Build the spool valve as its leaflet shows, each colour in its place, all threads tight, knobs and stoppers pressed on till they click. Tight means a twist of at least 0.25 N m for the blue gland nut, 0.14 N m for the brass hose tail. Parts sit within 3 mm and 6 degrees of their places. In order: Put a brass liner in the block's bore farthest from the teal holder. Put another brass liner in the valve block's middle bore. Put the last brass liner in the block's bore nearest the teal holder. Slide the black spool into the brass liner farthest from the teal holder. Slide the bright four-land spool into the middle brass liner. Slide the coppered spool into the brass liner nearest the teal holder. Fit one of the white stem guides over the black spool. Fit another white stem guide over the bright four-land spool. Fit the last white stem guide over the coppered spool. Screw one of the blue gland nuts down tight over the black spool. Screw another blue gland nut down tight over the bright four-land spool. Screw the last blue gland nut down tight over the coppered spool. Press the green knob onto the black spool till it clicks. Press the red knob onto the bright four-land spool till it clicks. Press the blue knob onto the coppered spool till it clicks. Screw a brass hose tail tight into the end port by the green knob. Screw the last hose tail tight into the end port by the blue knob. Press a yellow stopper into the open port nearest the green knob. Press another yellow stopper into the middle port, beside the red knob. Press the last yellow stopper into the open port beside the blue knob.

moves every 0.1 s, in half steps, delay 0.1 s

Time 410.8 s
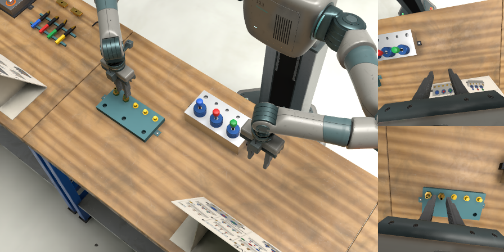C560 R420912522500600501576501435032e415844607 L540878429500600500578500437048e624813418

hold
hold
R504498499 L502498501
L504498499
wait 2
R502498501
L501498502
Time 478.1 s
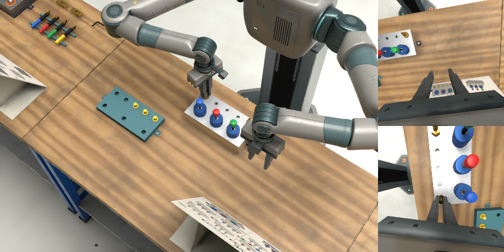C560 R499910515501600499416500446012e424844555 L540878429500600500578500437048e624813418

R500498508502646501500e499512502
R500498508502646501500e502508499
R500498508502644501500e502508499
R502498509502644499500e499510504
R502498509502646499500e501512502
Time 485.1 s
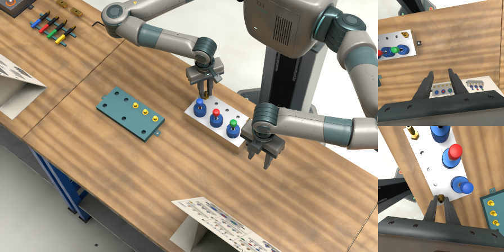C560 R499910516500600500407500463021e424845555 L540878429500600500578500437048e624813418

R501498502500544500486
R499498502500588500500
R499498502500620500500e499510504
R501500502500630500500
R501500502500634500500
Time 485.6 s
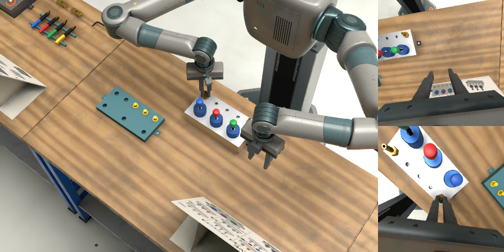C560 R499910516500600500401500511013e424846555 L540878429500600500578500437048e624813418

R499500502500634500500
R499500502500634500500e499508504
R499500504500626500500
R499500504502592501500
hold
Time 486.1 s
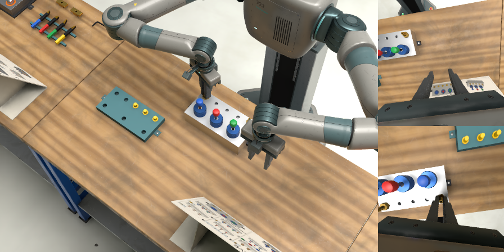C560 R499910516501600500451501587013e424848556 L540878429500600500578500437048e624813418

hold
hold
R498500506499502502500
hold
hold
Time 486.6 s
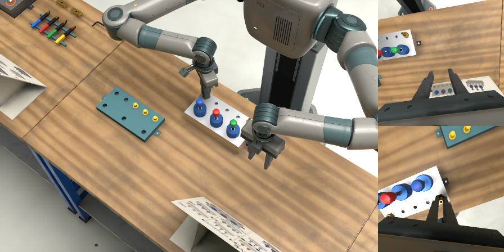C560 R499910516501600500464500593013e424848556 L540878429500600500578500437048e624813418

hold
R498500506502528501500
R498500506502552501500
R498500506502550501500
hold
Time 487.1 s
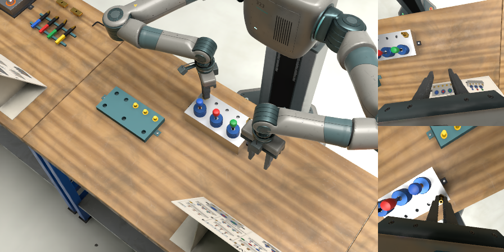C560 R499910516500600500481500598013e424849555 L540878429500600500578500437048e624813418

hold
hold
hold
R498500506500528500500
R498500506500552500500
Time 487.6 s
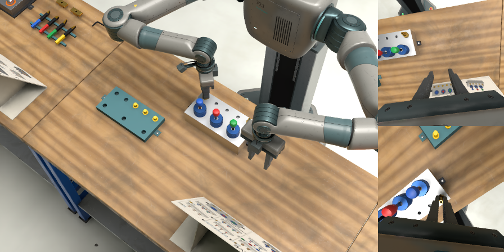C560 R499910516500600500490500599012e424849556 L540878429500600500578500437048e624813418

R500500506502550501500
R500500506502530501500
hold
hold
hold
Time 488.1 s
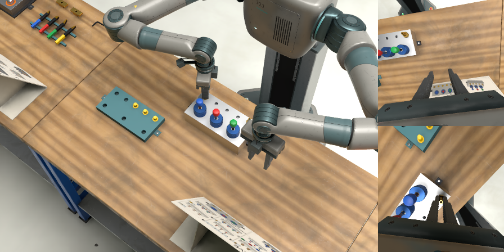C560 R499910516500600500514500599012e424850556 L540878429500600500578500437048e624813418

R500498506500500500515 L500482516
R500494506502500501512 L499468535500496500495
R501476504e497478497 L496466569500492500500
R499456502e495464497 L496480600500486500489
R490440499500502500500e493450504 L496508625500482500500
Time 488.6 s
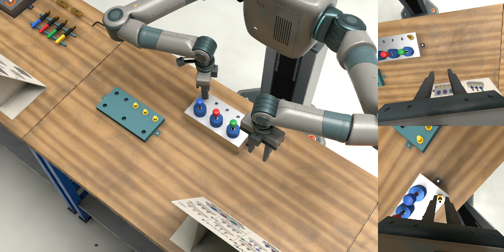C560 R499908516500600500515500599024e424849555 L540874436500600500580500440035e623811419

R474434495500504500500 L495534635500478500491
R438444483500512500500 L494556637500478500500
R404462472500520500506 L495568635502476501500e421510500
R374492460500528500500 L495578633502476501500e411516501
R362518453500532500504 L495580629502478501500
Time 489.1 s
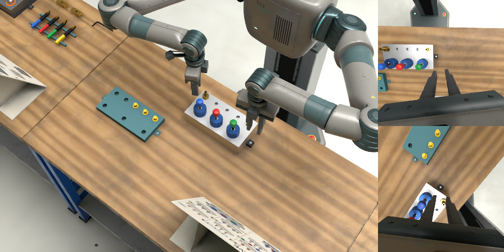C560 R488897513500600501522499597030e421840561 L539883463500600499588499453026e612809419

R361542448500534500500 L496578615502480501500
R363558449499534502500 L497572596502484501503
R374570452499532504500 L499560566
R391574458497528503500 L500546537502496501495
R423568469497520503500 L502528517
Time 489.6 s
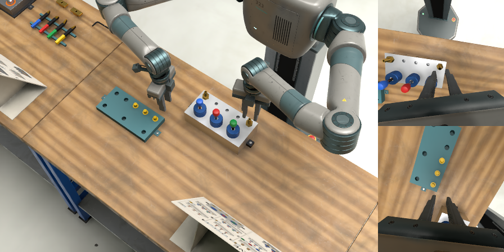C560 R459907502501600501545498589034e417845575 L538899484500600499593499464029e592815420

R453554481
R478534490e502514501 L503504503
R493516496499502502500e501502498
hold
R502500501
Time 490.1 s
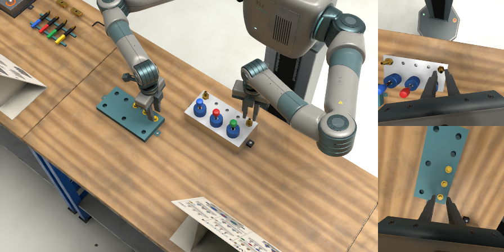C560 R450916499501600500551499586034e417850577 L538902485500600500593500464024e589818420

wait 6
R504498501
hold
hold
L502514501
L502530501
L502542501e495532497
L502540501e494528498
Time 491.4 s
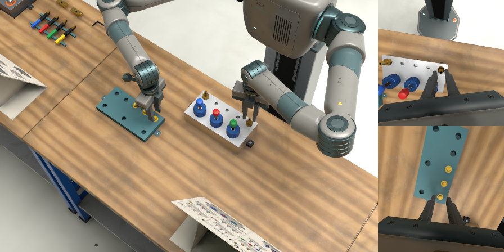C560 R450917499500600500551499586034e417849577 L538904485500600500593500464024e589820420

L501528502e499520496
L501516502499500502483e501512498
R504496501
L501504502
hold
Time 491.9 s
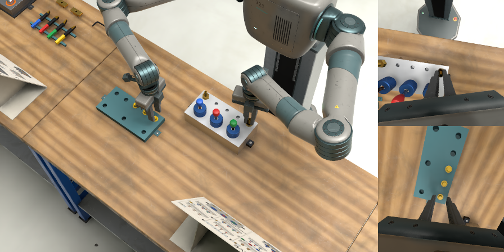C560 R450916499500600500551499586034e417849577 L538909485500600500593500464012e588823420

hold
L501504502502510501500
L501504502502518501500
L501504502502526501500
L502504501500528500500
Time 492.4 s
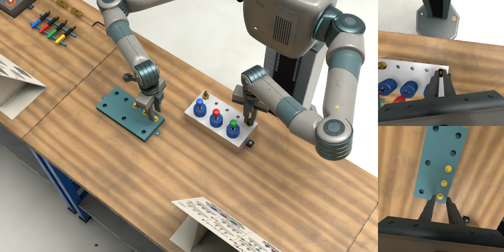C560 R450916499500600500551499586034e418849577 L538909485500600500591500459013e589823420

L502504501500524500500
L502502501500518500500
L501502502500514500500
L501502502500512500500
L501502502500512500500
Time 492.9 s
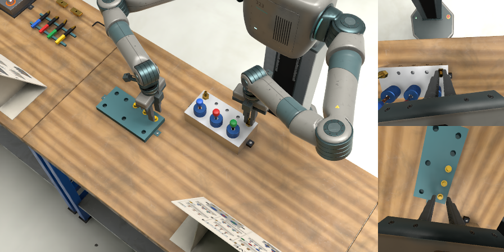C560 R450916499500600500551499586034e418849577 L538909485500600500584500446012e589824420

L501502502500512500500
L501502502500516500500
L502502501500522500500
L502502501500528500500
L502502501500530500500
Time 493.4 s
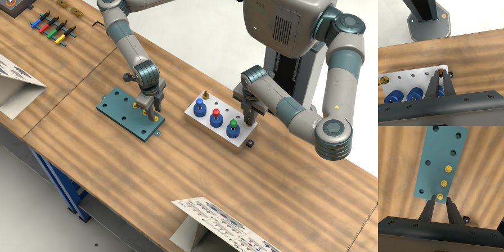C560 R450916499500600500551499586034e418849577 L538909485500600500577500437012e588824420

L501502502500530500500e501498498
L501502502500530500500
L501502502500530500500
L501502502500530500500
L502498501500500500500
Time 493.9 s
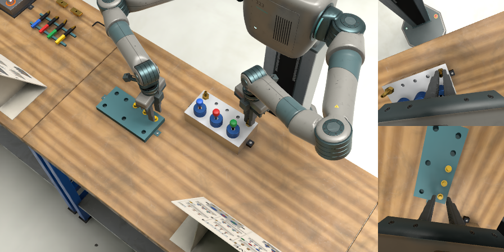C560 R450916499500600500551499586034e418849577 L538910485500600500562500422012e588823420

hold
hold
hold
hold
R501496502 L501498502500500500514
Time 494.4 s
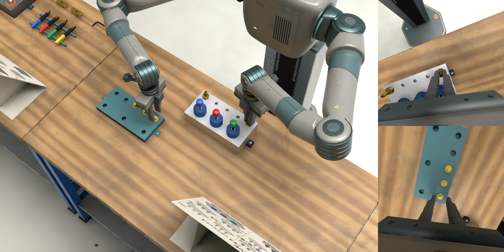C560 R450916499500600500551499586034e418849577 L538910485500600500564500423012e588823420

R494484513 L501498502500500500512
R486472523 L501494502
R482456530 L502478501
R483446526 L502460501
R497452505 L505450497
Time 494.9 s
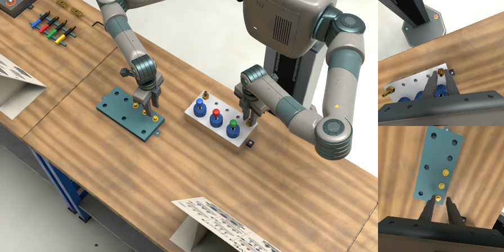C560 R448912502500600500551500586034e417847580 L538908485500600500564500423024e588823420

R514470487 L507448488
R522506473 L518450463500496500504e555462496
R522536473 L526448434500494500510
R515550481 L537444406500490500500
R510546492 L546442390500486500509
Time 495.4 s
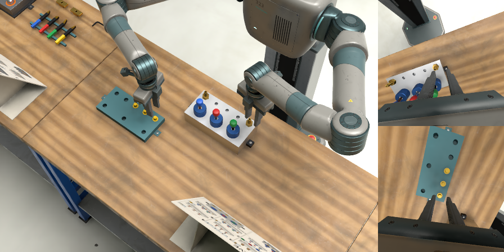C560 R450911499500600501551499586034e417846578 L540897478500600500565500424034e597815419

R506530500 L551442379500484500500
R504516501 L552446373500484500505e640494504
L552456367500484500500e625500511
L552468367498484499500e608508512
L550492375498486499500e590520512
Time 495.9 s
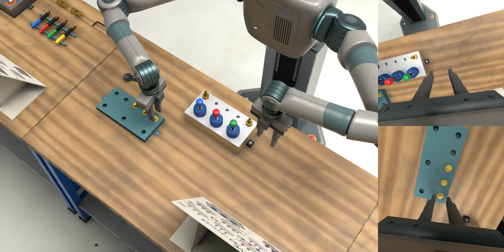C560 R451916499500600500551499586034e418850577 L550886451499600501573501432048e627812419

L544514390498488499500
L534532420
L522536450498494499500
R499498502 L508526477
hold
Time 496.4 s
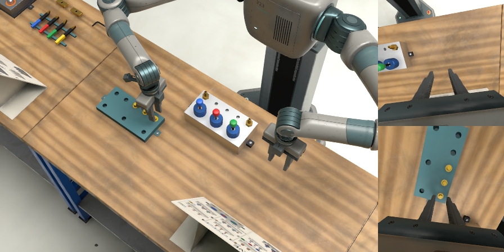C560 R451916498500600501551499586034e418850577 L558890432499600501578501437048e642818421

hold
L501500502498500499500
hold
hold
R499508502
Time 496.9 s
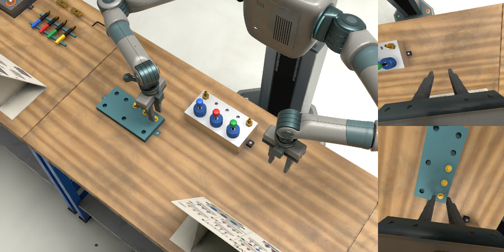C560 R451916498500600500551499586034e418850577 L558891431499600500578500438048e642818420

R498518501
R497526503
R498526501
R499518502
R501510502498500501466
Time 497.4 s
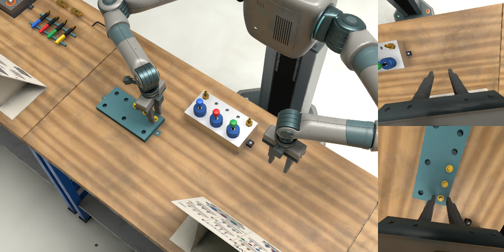C560 R450920499500600501551499586034e418852577 L558891431500600500578500438048e642818420

R501504502
R501502502
R501502502
hold
hold
R501482502
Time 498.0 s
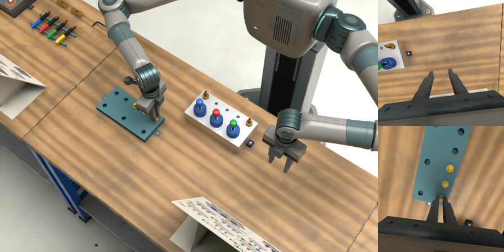C560 R450921498500600499551501586012e418852577 L558891431500600500578500438048e642818420

R503462503
R516440502500498500500e496464491
R532426502501494498500e499460481 L501496502
R560410501501482498500
R584398502501472498500
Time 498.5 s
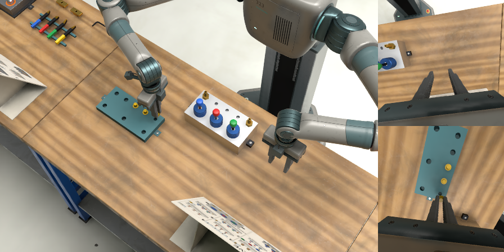C560 R453912499500600499549501587012e417848577 L558891431500600500578500438048e642818420

R604390505501462498500
R614390508501458496500
R623396512501456496500
R630408516501454496500
R642432517501454498500
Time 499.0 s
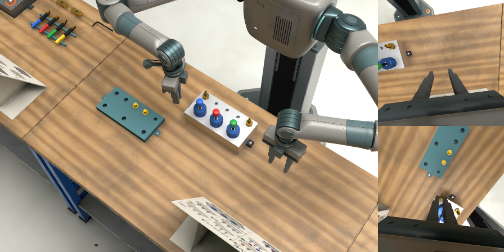C560 R476889499501600499523501597012e420837565 L558891431500600500578500438048e642818420

R650460513501454498500
R655496502502456499500e561486380
R652526489500456500500
R644554479499456502500
R636574472499458502500
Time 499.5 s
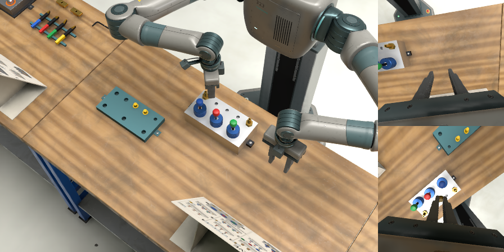C560 R507886499501600500490500600012e431831541 L558891431500600500578500438048e642818420

R617588471499462502500
R596592474498470499500
R562582484498480499500
R533564492
R511540499
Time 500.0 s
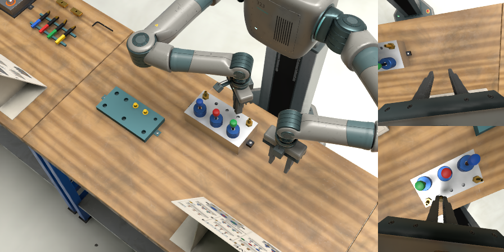C560 R528904493500600501468499595012e448842520 L558891431499600500578500438048e642818420

hold
R499506502
hold
hold
hold
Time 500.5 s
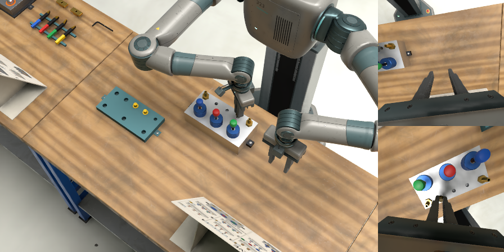C560 R529907493500600500467500594012e449846520 L558891431499600500578500438048e642818420

hold
hold
hold
R497498505
hold
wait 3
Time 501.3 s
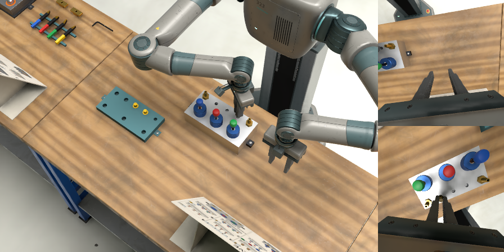C560 R528907493500600500467500594012e449846520 L558891431500600500578500438048e642818420

R499500502
R498504501
R496508501
R498510501
R498510501
R499512502
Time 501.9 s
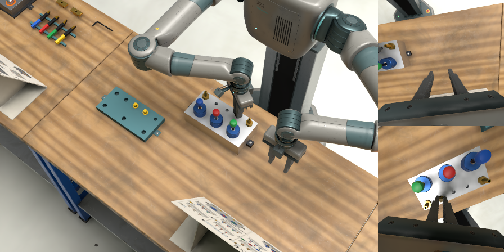C560 R528909493500600500467500594012e448847520 L558891431500600500578500438048e642818420

R499512504
R501512504
R499514504
R499516504500500500500
R497514503
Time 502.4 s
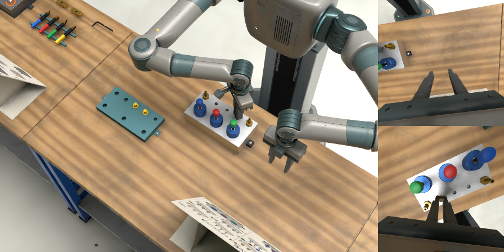C560 R528911492500600500467500594012e448848521 L558891431499600500578500438048e642818420

R497514503
R497514503
R499498502500500500500
R497498503
hold
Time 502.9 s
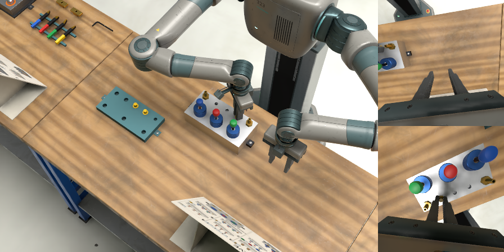C560 R528912492500600500467500594012e448849521 L558891431499600500578500438048e642818420

hold
hold
hold
R497498503499500502514
hold
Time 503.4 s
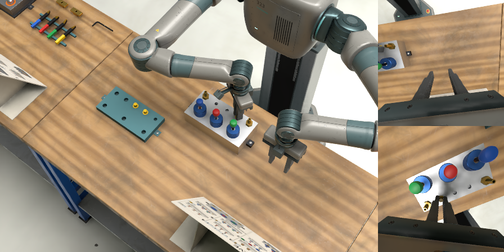C560 R528912492501600500467501594013e448849521 L558891431499600500578500438048e642818420

R499494504
R499474504
R497450505500502500500
R477420517501506498500
R451400530501510496504
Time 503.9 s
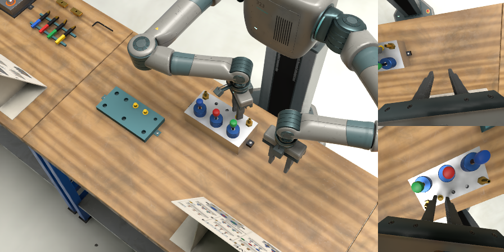C560 R527907493500600500467500595026e448847521 L558891431499600500578500438048e642818420

R417398546502516494500
R392410556504520493500
R374430562505522491500
R362446560505524491500
R353468556502526492500
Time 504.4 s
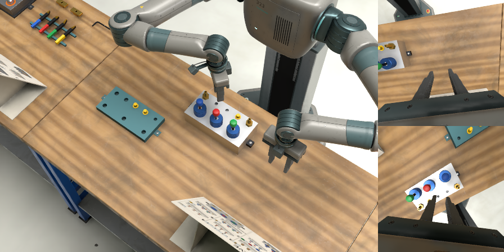C560 R508888502505600501480501598030e433836538 L558891431499600500578500438048e642818420

R348488550502530494503
R347510540502538499500
R347530530501544502504
R351548516502550507500
R354564504501556511500e480526598
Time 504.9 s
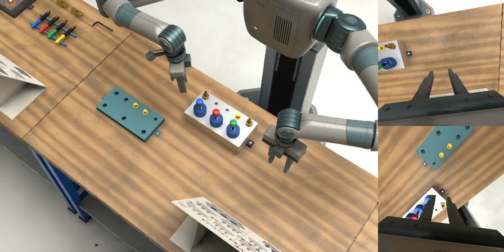C560 R476889511508600500506500600034e418838572 L558891431499600500578500438048e642819420

R359576493503560513500
R365584485503560513500
R380590478503550511500
R398590477502540509500
R428578483500524506500
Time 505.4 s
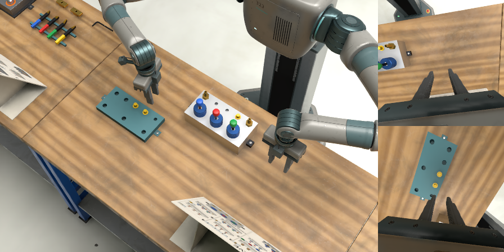C560 R447905509502600500544499590034e415844587 L558891431499600500578500438048e642819421

R457560489498512506500
R483538493
hold
hold
hold
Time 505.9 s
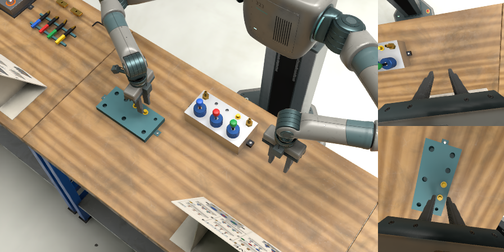C560 R440916507499600500551500586034e416850589 L558891431500600500578500438048e642819420

hold
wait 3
R504498499
hold
hold
hold
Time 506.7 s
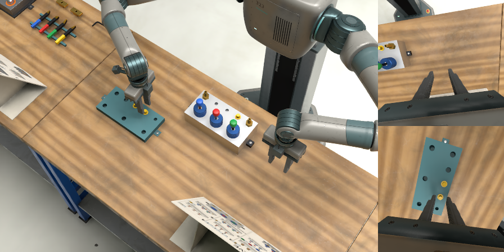C560 R440916507499600500551500586034e416850588 L558891431500600500578500438048e642819421

hold
R502510499
R503522497
R503530497
R502528499
R502520501
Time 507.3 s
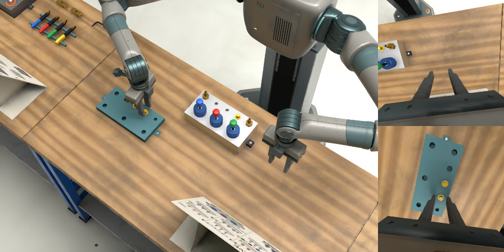C560 R440919506499600500551500586034e416851587 L558891431500600500578500438048e642819420

R501510502499500498466
R501504502
R501502502
hold
hold
hold
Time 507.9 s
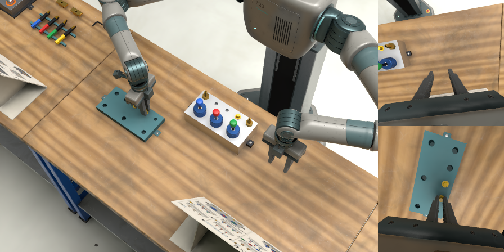C560 R441921506500600500551500586012e416853588 L558891431500600500578500438048e642819420

hold
R502482501
R504462501
R520446503500498500500e499472489
R544442507502494501500e498470483
R581440513502480501500
R613436518502466501500
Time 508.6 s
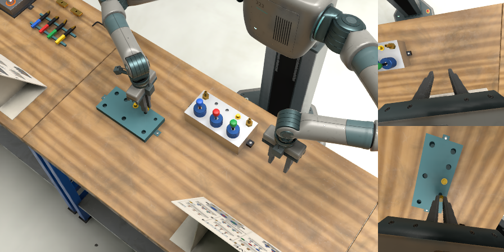C560 R443914506500600500550500586012e416849587 L557891431500600500578500438048e642818420

R637434522502456501500
R648434527502450501500
R653438533502448501500
R655442533500446500500e524468401
R659454526501446498500e535472383
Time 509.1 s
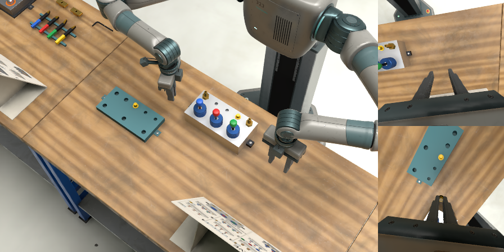C560 R470901510498600500522500597012e417844575 L558891431500600500578500438048e642819420

R660470512502446499500e550482360
R659496485503448497500e571500343
R652520458503450497500e581518344
R632540440501456496500
R610552438499464498500
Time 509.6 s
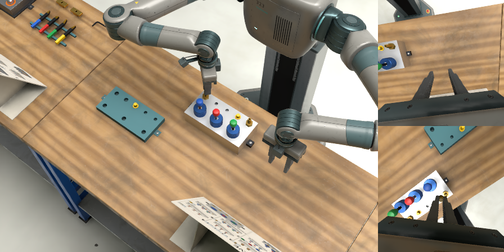C560 R503897509499600500484499599012e429841545 L558891431500600500578500438048e642819420

R572554455499476498500
R540548473
R515532490
R504518499
hold
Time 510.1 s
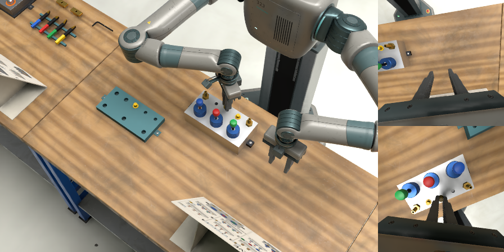C560 R518907500500600501468499595012e440848530 L558891431500600500578500438048e642818420

hold
hold
hold
R499498502
hold
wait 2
